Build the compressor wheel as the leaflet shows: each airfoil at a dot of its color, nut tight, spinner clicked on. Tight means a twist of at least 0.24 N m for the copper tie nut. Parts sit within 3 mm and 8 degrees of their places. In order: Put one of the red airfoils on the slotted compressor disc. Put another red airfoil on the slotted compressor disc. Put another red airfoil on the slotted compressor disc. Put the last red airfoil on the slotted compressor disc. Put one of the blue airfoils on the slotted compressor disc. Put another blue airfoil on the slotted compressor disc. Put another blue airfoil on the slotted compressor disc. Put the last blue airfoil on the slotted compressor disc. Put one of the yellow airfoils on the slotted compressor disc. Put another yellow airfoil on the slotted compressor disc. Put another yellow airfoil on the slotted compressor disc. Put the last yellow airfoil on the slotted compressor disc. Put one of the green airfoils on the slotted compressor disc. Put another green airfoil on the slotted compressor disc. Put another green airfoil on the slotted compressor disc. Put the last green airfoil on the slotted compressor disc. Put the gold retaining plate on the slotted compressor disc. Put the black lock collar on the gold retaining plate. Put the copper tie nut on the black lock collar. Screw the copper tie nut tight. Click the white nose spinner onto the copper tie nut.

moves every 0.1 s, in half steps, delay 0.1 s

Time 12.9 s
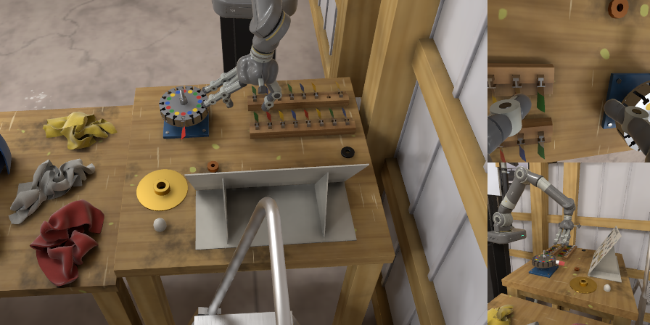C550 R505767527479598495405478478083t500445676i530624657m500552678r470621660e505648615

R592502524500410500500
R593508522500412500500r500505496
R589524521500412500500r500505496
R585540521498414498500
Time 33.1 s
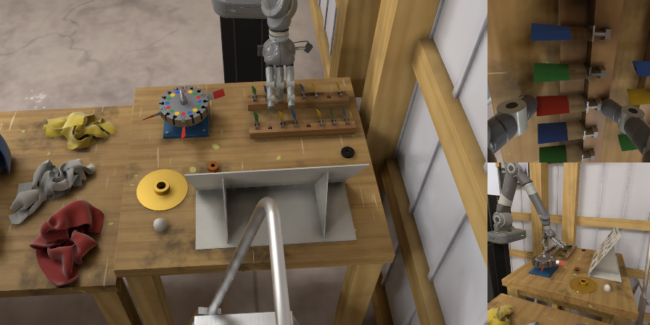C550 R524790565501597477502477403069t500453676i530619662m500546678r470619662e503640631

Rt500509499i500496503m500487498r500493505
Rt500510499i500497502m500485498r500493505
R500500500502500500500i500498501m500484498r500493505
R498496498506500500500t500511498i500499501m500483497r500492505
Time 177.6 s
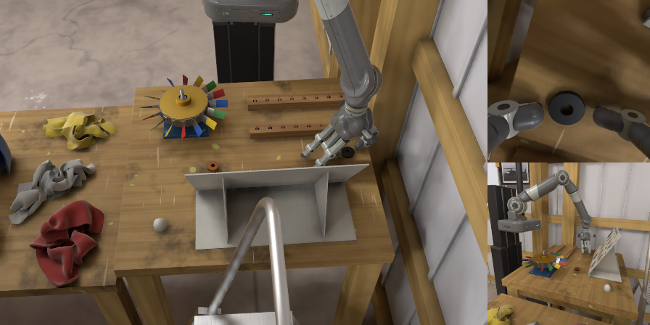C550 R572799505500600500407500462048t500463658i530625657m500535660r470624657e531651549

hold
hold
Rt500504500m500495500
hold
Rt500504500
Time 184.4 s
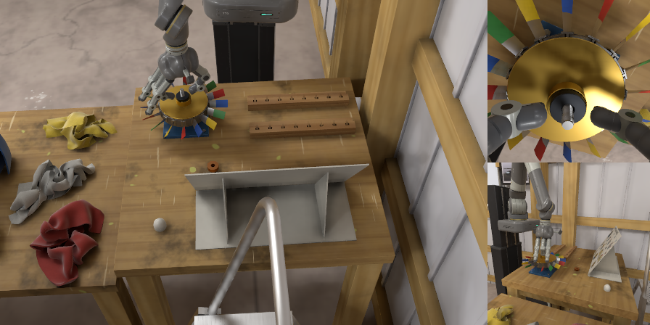C550 R451771541496600503407497462043t500466658i530613665m500533660r470614666e470617587

Ri500508494r500512490
Ri500507495
Ri500505496
Ri500504497r500502498
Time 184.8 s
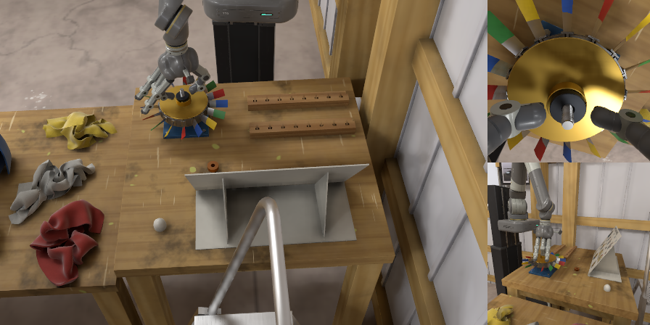C550 R451771541496600503407497462044t500465658i530623658m500533660r470625657e470617587

hold
R500494500i500501499
R500474500
R505456492r500501499
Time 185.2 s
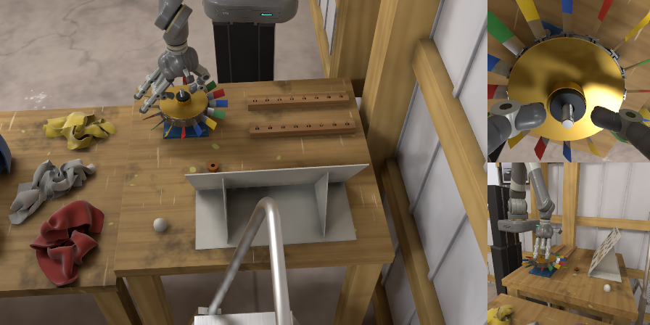C550 R451767541496600502407497462044t500465658i530624657m500533660r470624657e471615589

R515458469
R527472440500498498500
R540488411
R549500396498498498500
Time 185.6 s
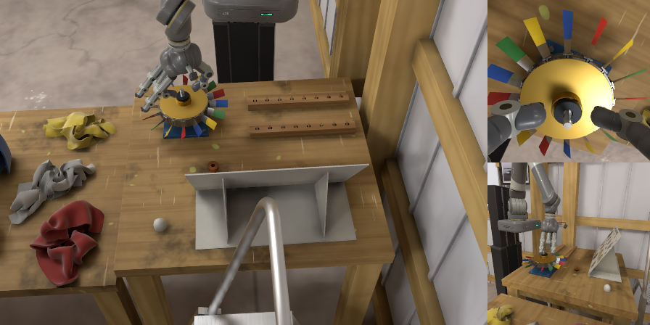C550 R456762528497600502408498462044t500465658i530625657m500533660r470625657e474615587

R553510390498496498500
R551520394498496498500
R544548407496498498500e486550423
R535574423496498498500
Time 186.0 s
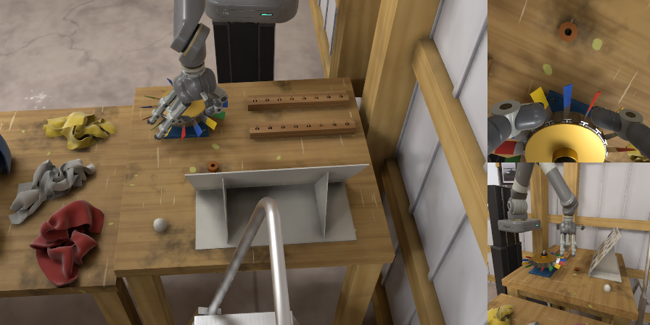C550 R468767506498600502409499460044t500465658i530625657m500533660r470625657e472625570

R527590440496496498500
R522594454
R515582469496498498500
R507560485
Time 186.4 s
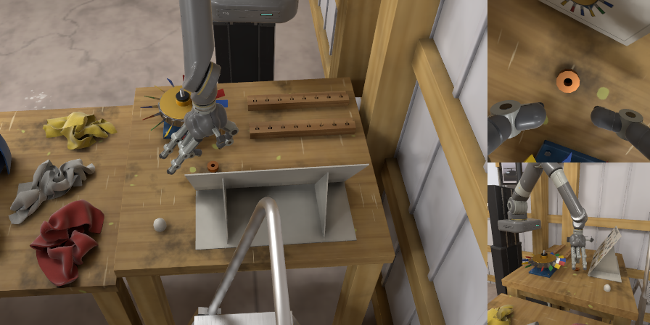C550 R473787494500600501409501458044t500465658i530625657m500533660r470625657e471639554

R500530496
hold
hold
hold
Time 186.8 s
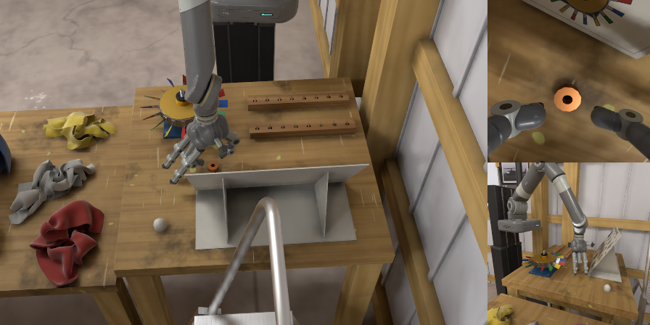C550 R473791494500600500410500457044t500465658i530625657m500533660r470625657e471641552

R498504500
R500520500
R500536500
R500538500
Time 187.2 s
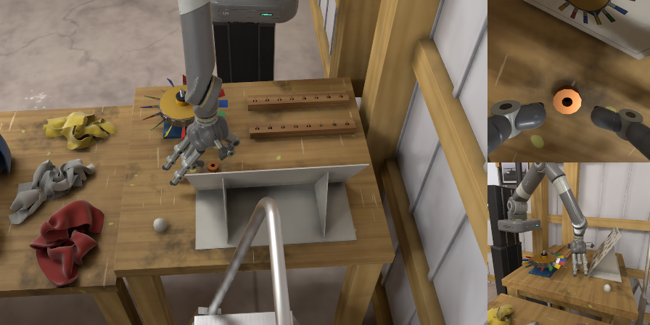C550 R473795494500600500409500458044t500465658i530625657m500533660r470625657e471644549

R500532500
R500518500
hold
hold
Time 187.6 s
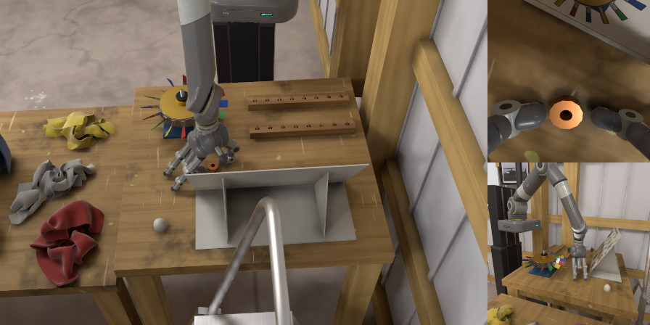C550 R473799494500600500409500458044t500465658i530625657m500533660r470625657e471647547

Rt500507500m500495501
hold
Rm500495500
Rt500501500m500495500
Rt500498500m500495500
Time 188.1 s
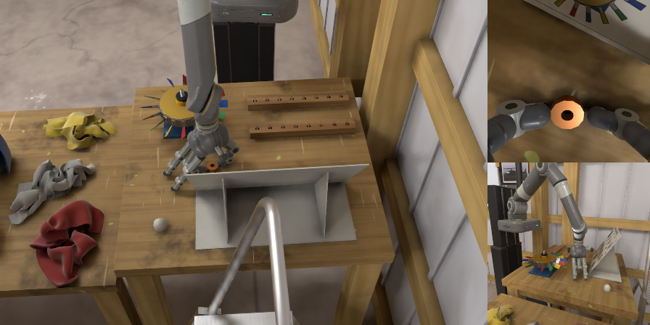C550 R473799494500600500409500458033t500471658i530625657m500527660r470625657e471647547

Rm500495500
Rt500498500m500500501
Rt500502499i500498502m500497499r500498502
Rt500505498i500493506m500493497r500493506
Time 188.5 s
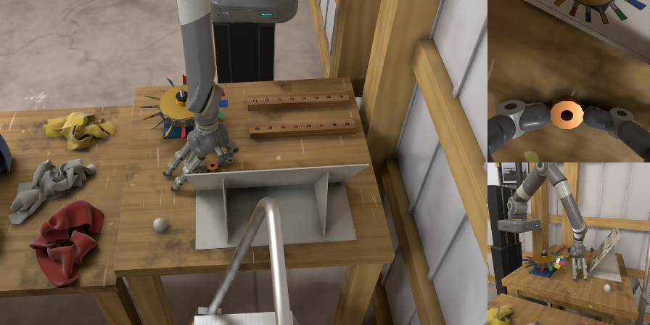C550 R473799494500600500409500458031t500469658i530624657m500524660r470625657e471647547

Rt500507497m500490495
Ri500492506r500492506
R500496500t500508498i500492506m500490496r500492506
R502494500i500492506r500492506
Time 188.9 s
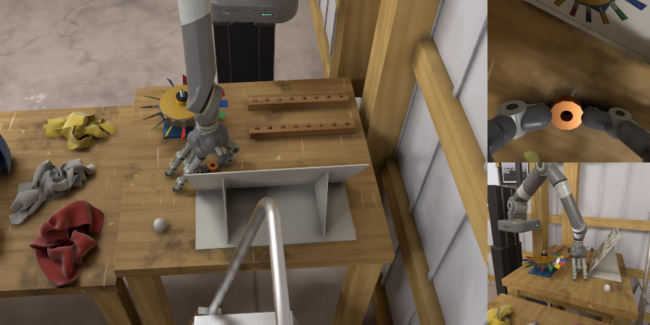C550 R473799494500600499409500458027t500471657i530617663m500522659r470618663e471646547

R502492500i500492506r500492506
R500486502i500492505m500489496r500492505
R500478502i500492505r500492505
R498468502500492500500i500492505r500492505
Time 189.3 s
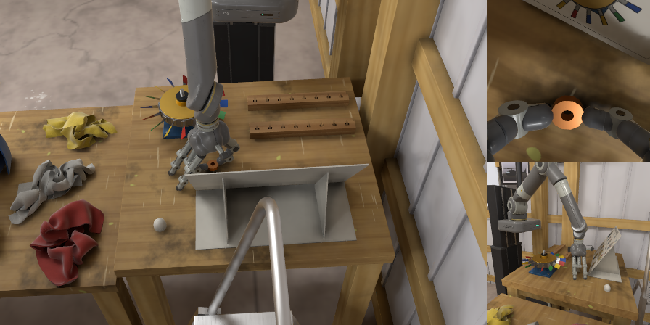C550 R473796494500600500409500458027t500472657i530608669m500523659r470608669e471644549

R494460503500478500500i500492505r500492505
R489450511500454500500i500492505r500492505
R482440521502426500500
R480436524502410500500e453466554
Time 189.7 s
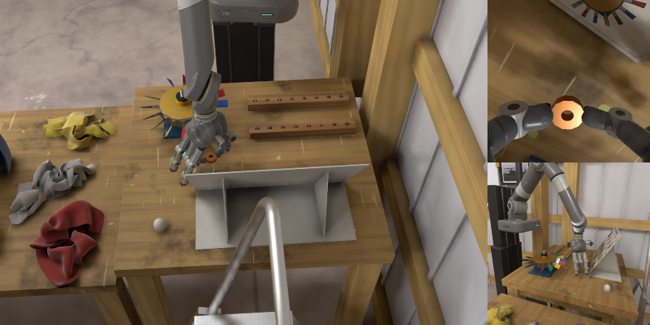C550 R471787496500600499424499435027t500472657i530600674m500523660r470600674e467637557

R478438524500404500500
R478440524502406500500
R480440524502408498500
R478444524502410498500
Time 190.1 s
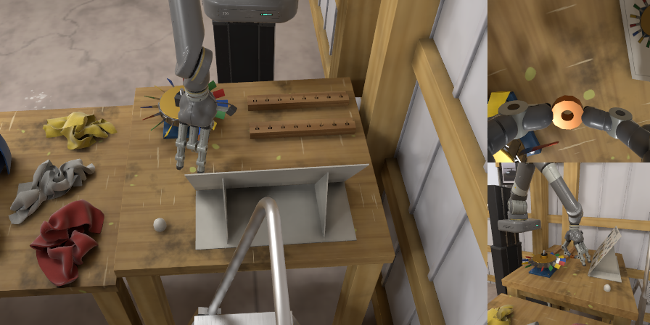C550 R466771502500600499496499400027t500472658i530598675m500523660r470598675e459630570

R474452528502412500500
R473460532502410500500
R469468535502410500500e468488549
R465478539502412500500
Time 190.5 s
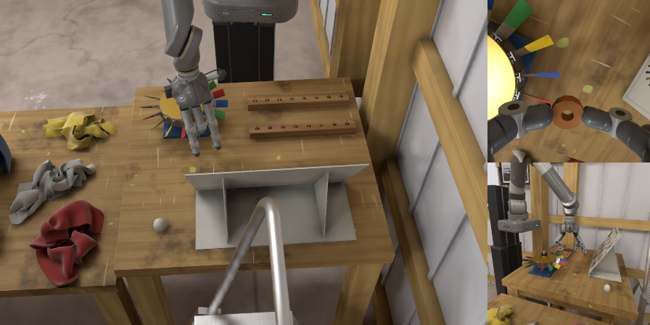C550 R461762508500600500554500416027t500472658i530598675m500523660r470598675e453626582

R460486543500412500500
R460492547500410500500
R458496551502410500500
R456500550502410500500e464504549
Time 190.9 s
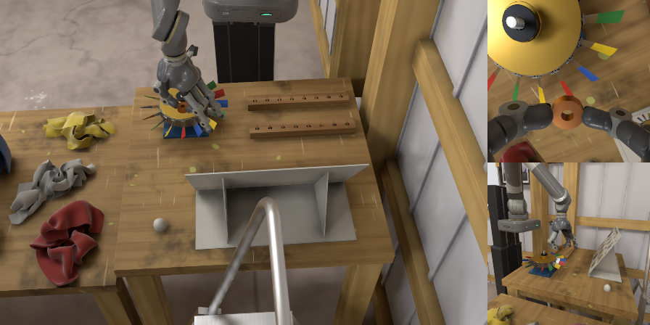C550 R452759518500600499595500470027t500472658i530598675m500523660r470598675e447624593

R456502550502410500500
R460500551502412500500
R464500549500412500500
R480500546500408500500
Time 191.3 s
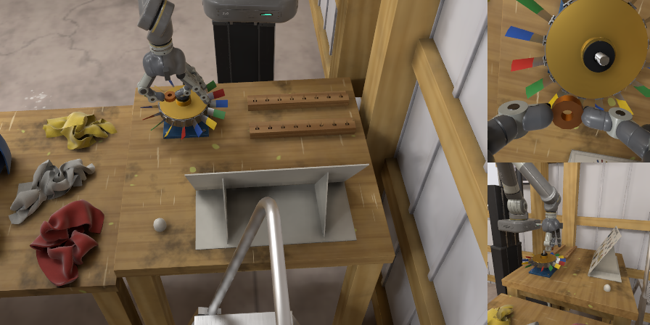C550 R443760529500600500593500538027t500472658i530598675m500523660r470598675e440625605

R500500542500406500500e482504545
R525500538500404500500e487504537
R545500534502406500500e496500526
R548504524502424500500e497500512
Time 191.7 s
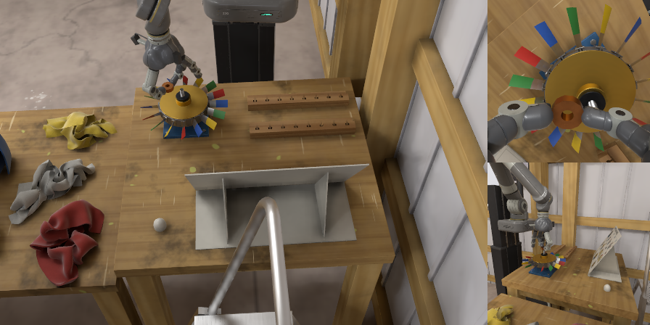C550 R445760538500600500543500590027t500472658i530598675m500523660r470598675e438625613

R535514515500452500500e492506499
R515516507500476500500
R504508502
hold
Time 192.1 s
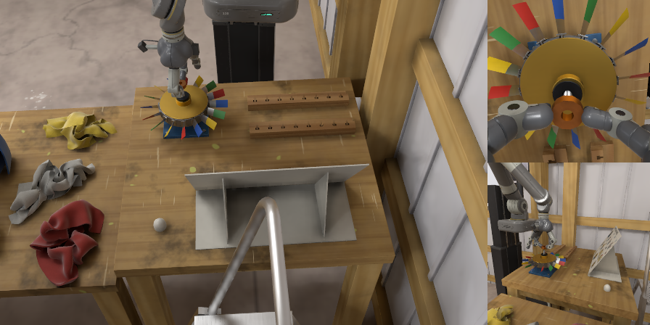C550 R451762541499600500511500599027t500472658i530598675m500523660r470598675e436626613

hold
hold
R502510500
R502518498500500502500
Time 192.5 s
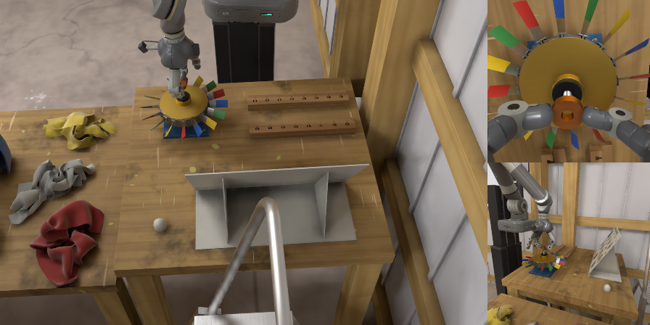C550 R451762541500600500512500599027t500472658i530598675m500523660r470598675e436626612

R502520498500500504500
R502518500
R500520500
R500522500
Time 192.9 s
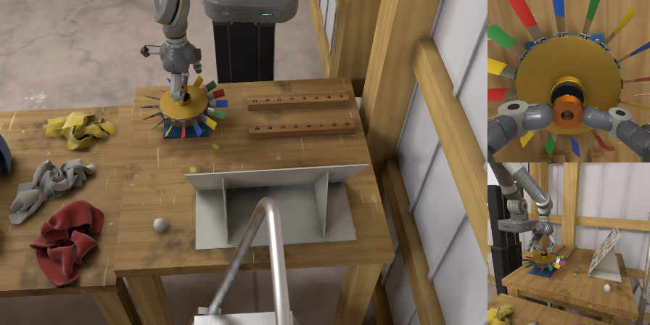C550 R452767541498600500512500599027t500472657i530598675m500523659r470598675e435628608

R500514500
R502504500
hold
hold
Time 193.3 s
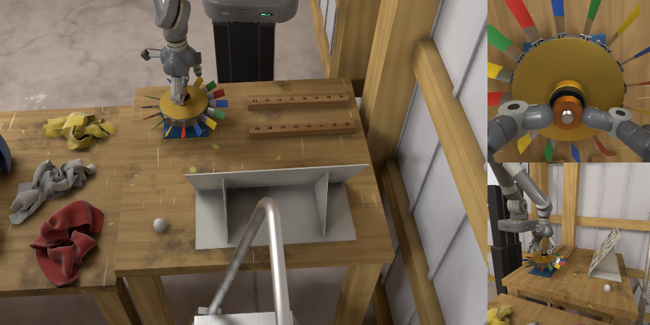C550 R452769541498600500512500599027t500472657i530598675m500523659r470598675e434629607

R502502498500544500500
R502502498500588500500t500506498m500490497
R502502496500602500500
R500502496500606500500m500491497e521490484
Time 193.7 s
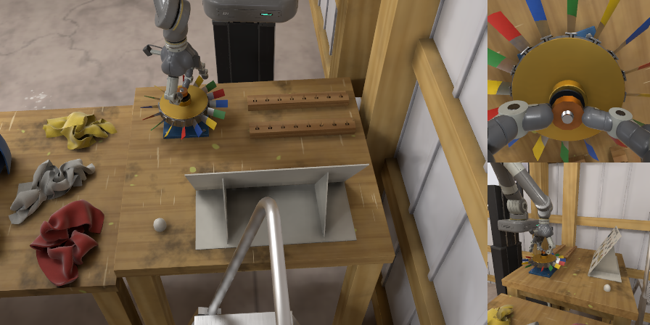C550 R452769541498600501552500585027t500472657i530598675m500523659r470598675e438626604

R500502496500606500500
R500502496500608500500t500505498
R498502496500608500500
R498502498500610500500
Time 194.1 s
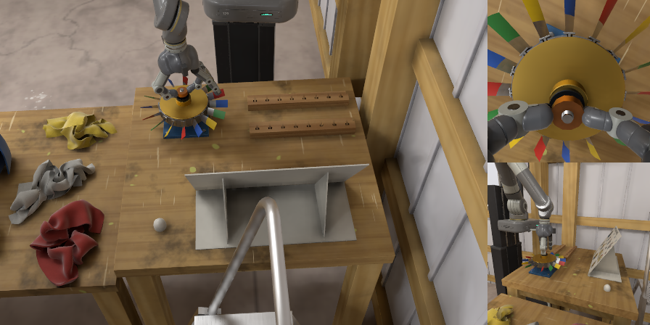C550 R452769541499600502598500520027t500472657i530598675m500523659r470598675e444623601

R496502498500610500500e523490484
R496502498500610500500
R496502498500610500500
R496502500502610500500
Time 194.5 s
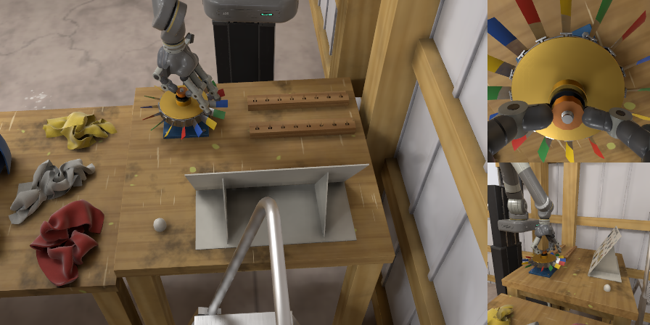C550 R451769541501600501580500440027t500472657i530598675m500523659r470598675e450620598

R496502500500608500500
R496502500500608500500e523492490
R496502502500610500500
R496502502500610500500
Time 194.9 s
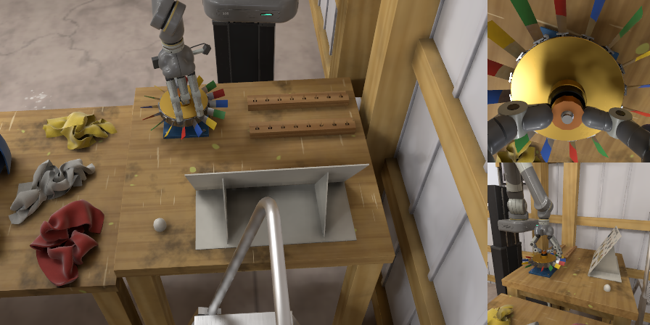C550 R451769541502600501509500400027t500472657i530598675m500523659r470598675e456618595

R498502502500610500500
R498502504500610500500
R498502504500610500500
R500502504500608500500e521496492
